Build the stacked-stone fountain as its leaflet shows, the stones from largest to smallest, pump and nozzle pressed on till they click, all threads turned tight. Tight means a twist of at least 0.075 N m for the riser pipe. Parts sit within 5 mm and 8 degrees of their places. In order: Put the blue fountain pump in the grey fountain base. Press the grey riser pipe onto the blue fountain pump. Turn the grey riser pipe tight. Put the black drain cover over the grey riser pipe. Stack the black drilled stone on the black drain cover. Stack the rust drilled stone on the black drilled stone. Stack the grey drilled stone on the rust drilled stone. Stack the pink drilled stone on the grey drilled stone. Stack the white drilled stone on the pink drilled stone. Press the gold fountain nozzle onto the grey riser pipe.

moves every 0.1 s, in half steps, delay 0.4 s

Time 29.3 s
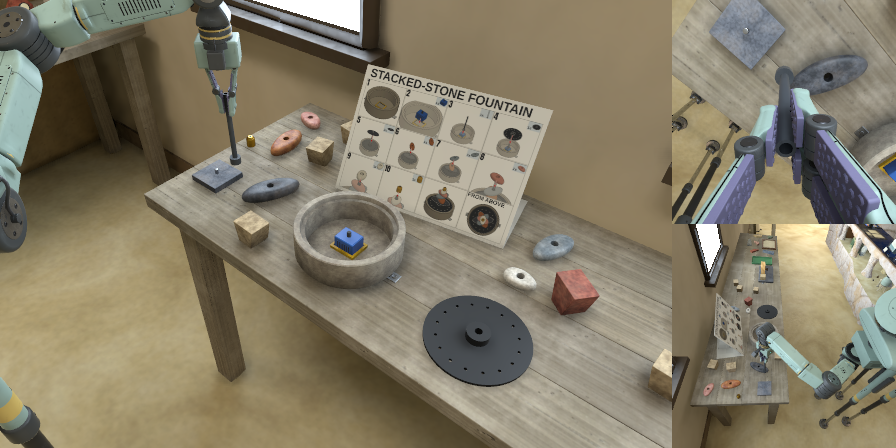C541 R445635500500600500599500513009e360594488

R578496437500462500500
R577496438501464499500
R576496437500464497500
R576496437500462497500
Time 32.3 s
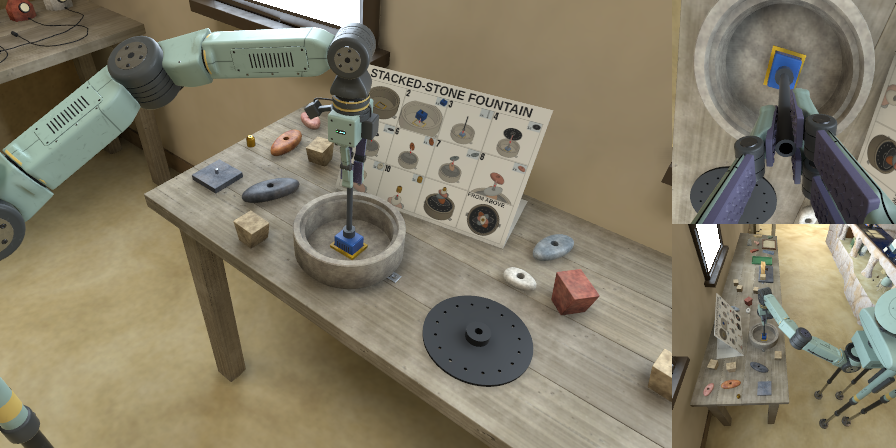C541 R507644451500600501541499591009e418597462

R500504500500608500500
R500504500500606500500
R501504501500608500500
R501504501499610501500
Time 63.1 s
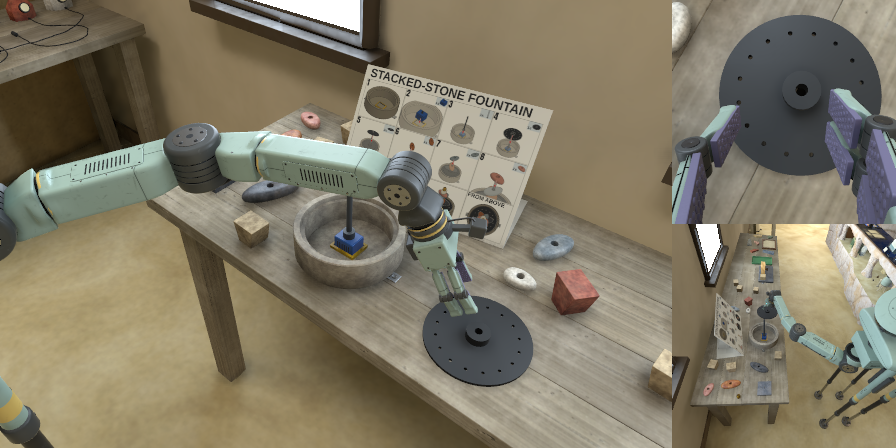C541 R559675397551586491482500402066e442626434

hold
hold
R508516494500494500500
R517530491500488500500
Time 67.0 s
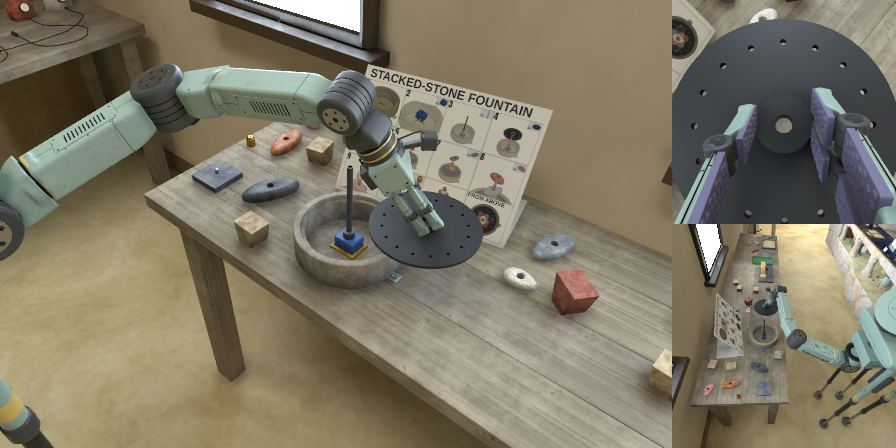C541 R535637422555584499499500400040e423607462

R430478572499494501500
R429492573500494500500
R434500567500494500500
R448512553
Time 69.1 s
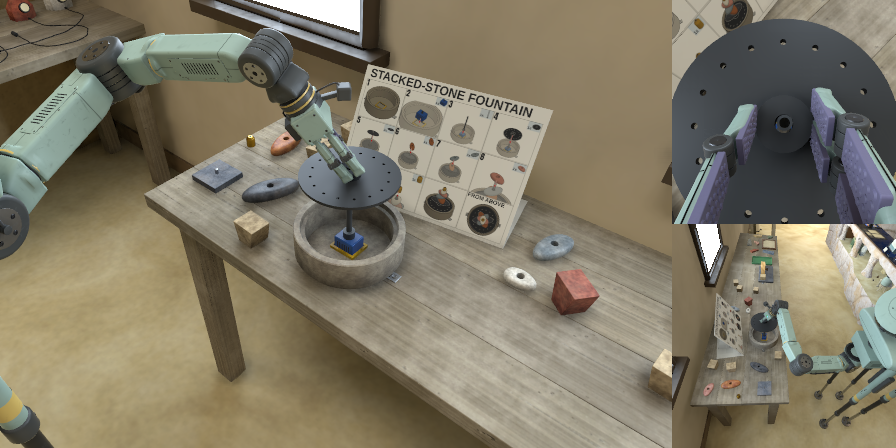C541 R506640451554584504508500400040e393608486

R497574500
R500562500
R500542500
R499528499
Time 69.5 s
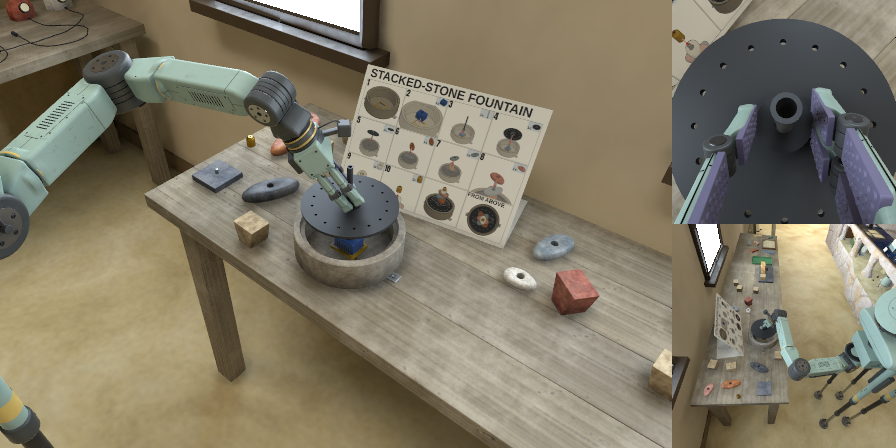C541 R506659451554584504508500400040e392617488

R499512499
hold
hold
R500500500501500501526
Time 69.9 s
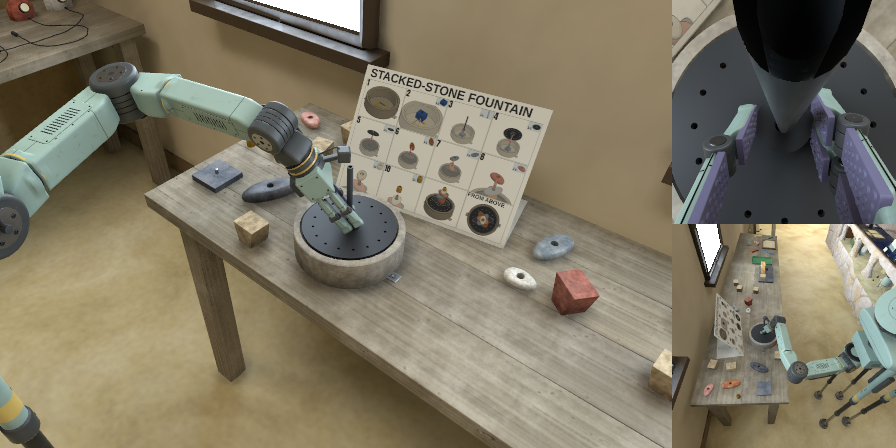C541 R506670451554584504508500400040e392622489

hold
hold
hold
hold
hold
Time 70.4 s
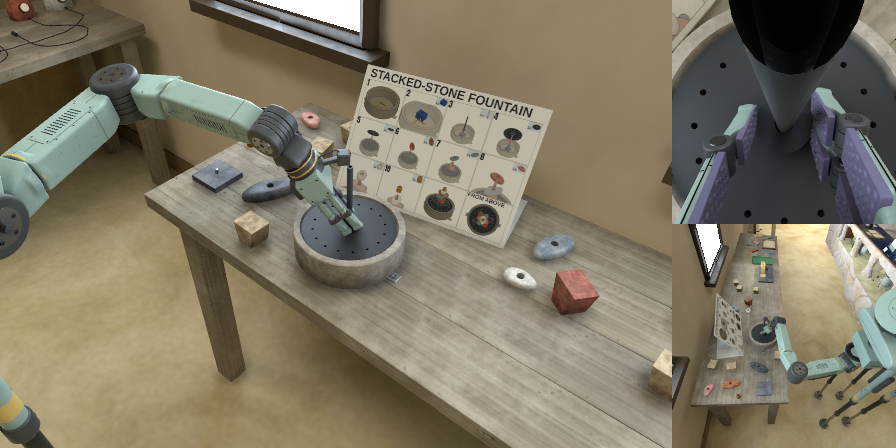C541 R506670451554584504508500400045e393621489

hold
hold
hold
hold
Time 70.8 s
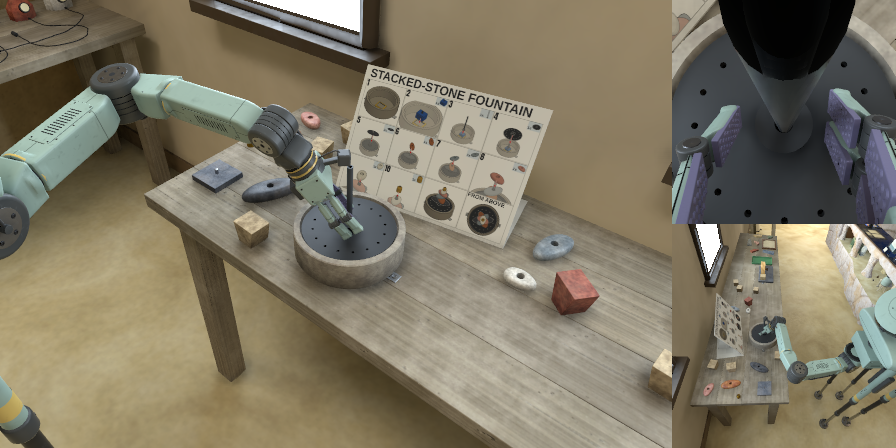C541 R506670451554584505508501400066e393621489

R500478500499502499514
R499450501
R497420503
R496406504500498500500
R492396509
R483398514500498500500
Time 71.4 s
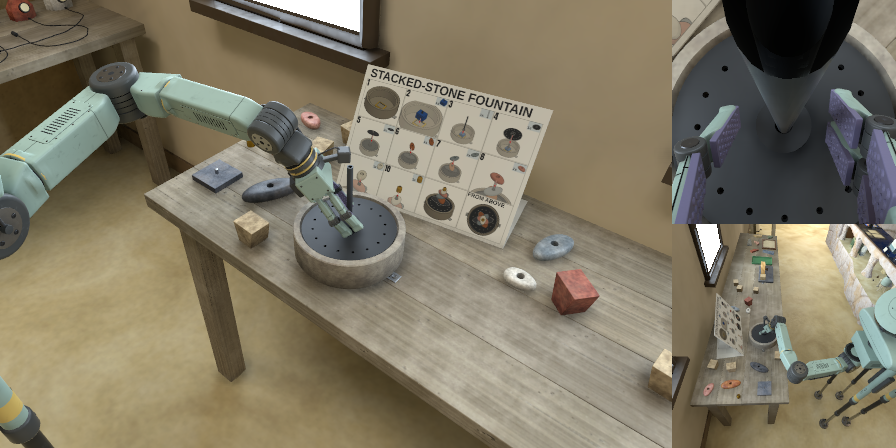C541 R506663451554584504507500400074e392619489

R472408526501494501500
R462428539500492503500
R447474552499490501500
R437520564500486503500
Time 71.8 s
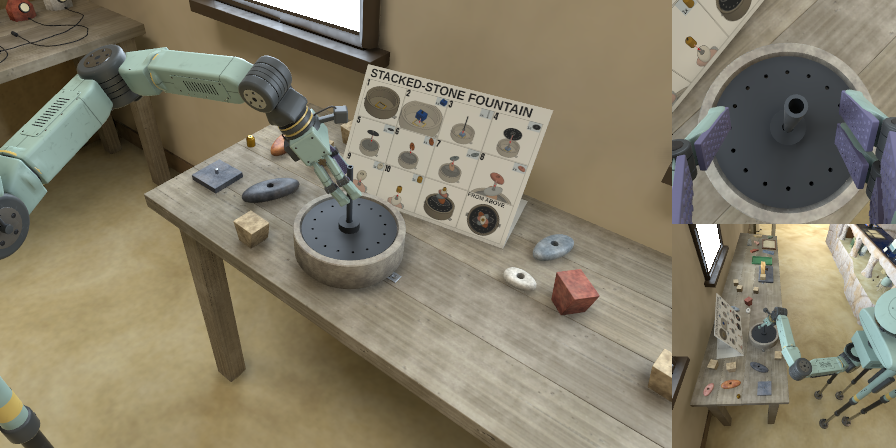C541 R503640454555584505509500400080e390609488

R437552564500486503500e430530529
R440564559500488503500
R440570559500488503500
R440568559500488503500
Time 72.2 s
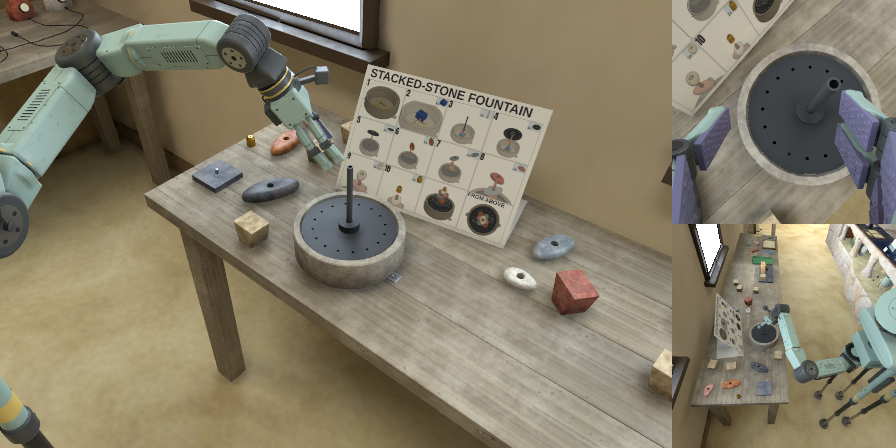C541 R493636464553584509516500401080e378606490

R440568559499488501500
R440566559499488501500
R441564557500488503500
R440568559499488504500
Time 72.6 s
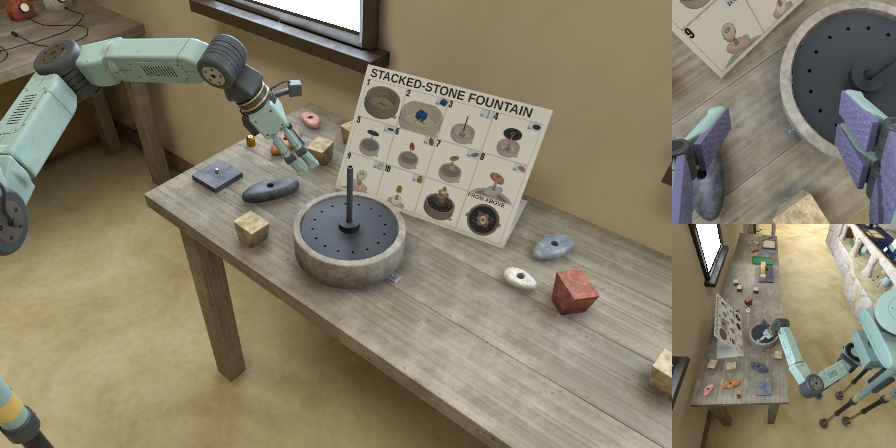C541 R480650477551585513525500403080e363614495

R444572554497488503500
R450570549500490503500
R461558537501492501500
R473542524500494500500
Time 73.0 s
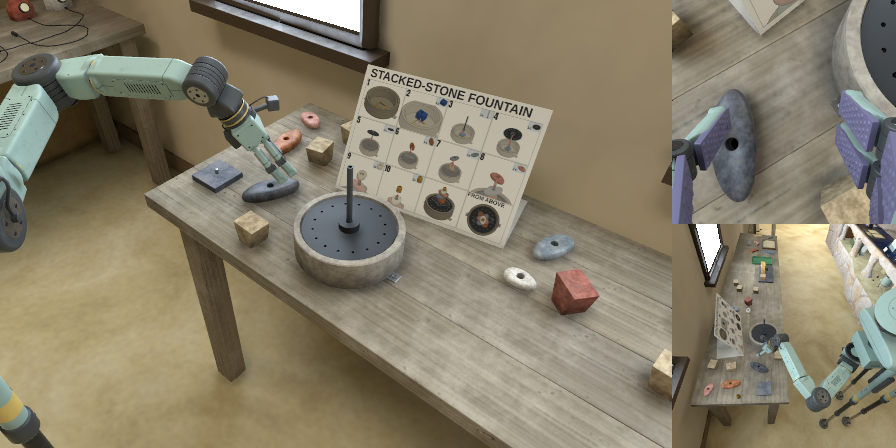C541 R466665490548586517534500406080e348622497

R487522513
hold
hold
hold
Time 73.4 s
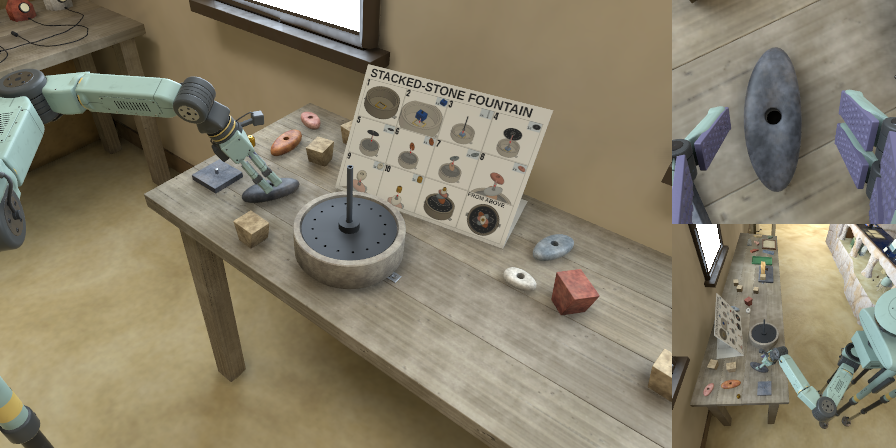C541 R458677498547586520540500408080e339628496

R511516506500496503500
R520534511500494503500
R516542507501496501500
R506536503
R500518500
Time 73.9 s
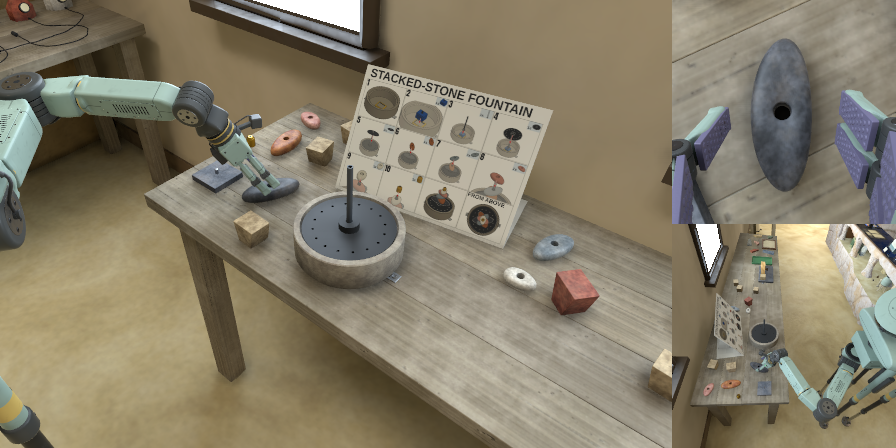C541 R458680499546587520541500409080e340629497

hold
hold
R499500501500500500460
R500500500500500500460
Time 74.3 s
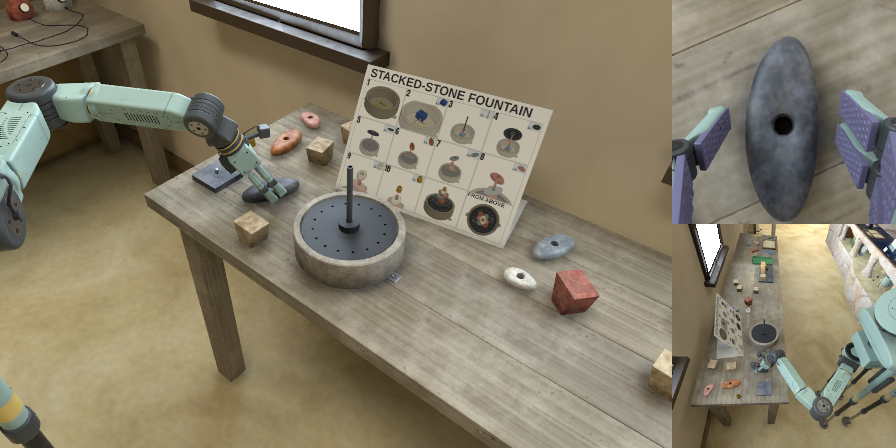C541 R460687500545587522543501410080e343632497

R500500500500500500460
R500500500500500500460
R500500500500500500460
R500500500500500500460
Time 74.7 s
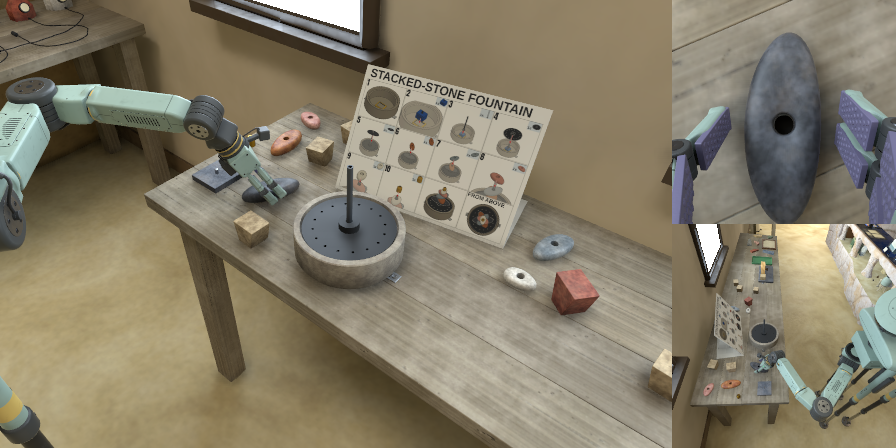C541 R460687500545587522543501410071e343632497

R500500500500500500490
R500500500500500500490
R500500500500500500490
hold
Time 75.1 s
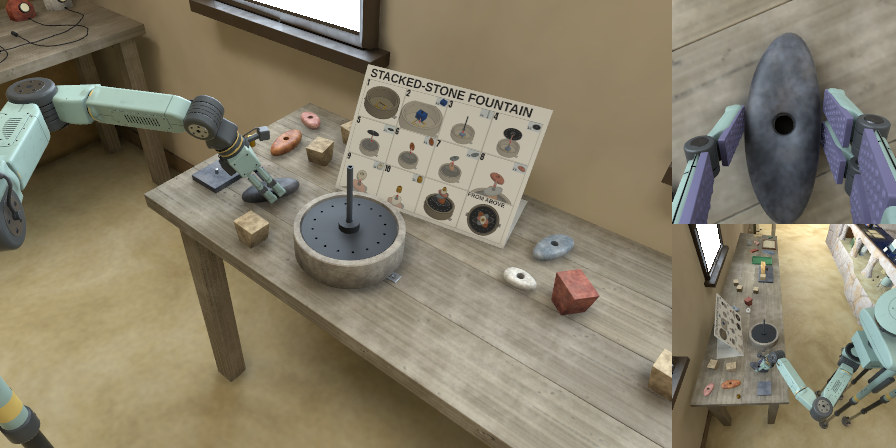C541 R460687500545587522543501410058e343632497

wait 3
R500478500
R501454499
R508426491500504500500
R518410481500508500500
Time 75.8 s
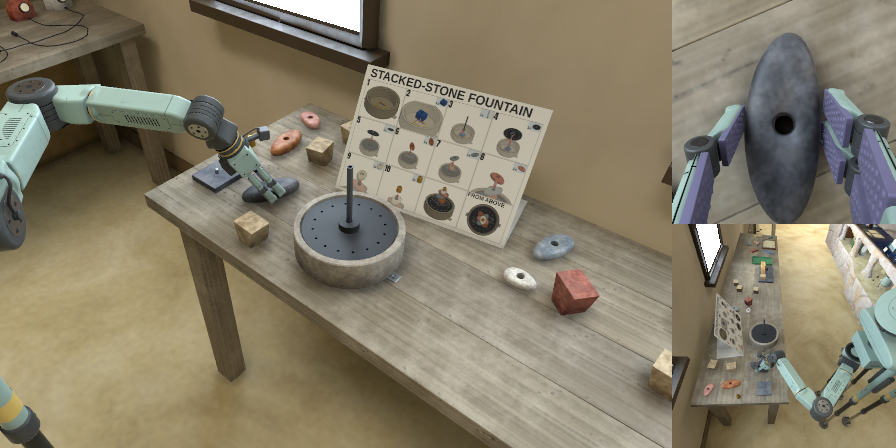C541 R460687500545587522543501410058e343632497

R531412466500514500500
R543422453500522500500
R550430449500524500500
R553430446499524499500
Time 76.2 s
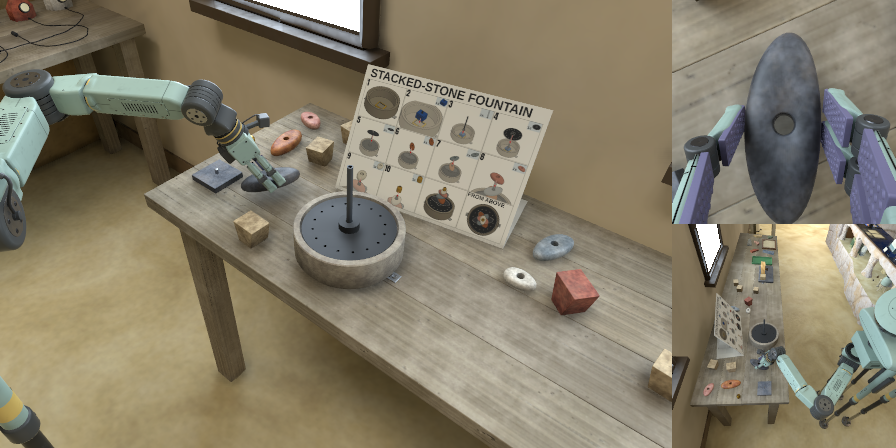C541 R462673498545587520540501408058e345625497

R552432444500526497500
R555430444501526499500
R553430446501524499500
R552428444500524500500
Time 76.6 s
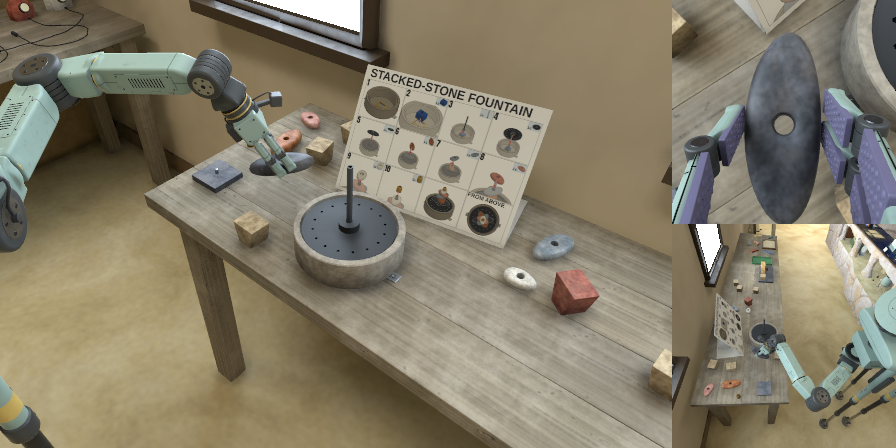C541 R472657487547587512524500403058e355618497

R552430444500526500500
R552432444500526497500
R555434444500526497500
R556442443500526500500
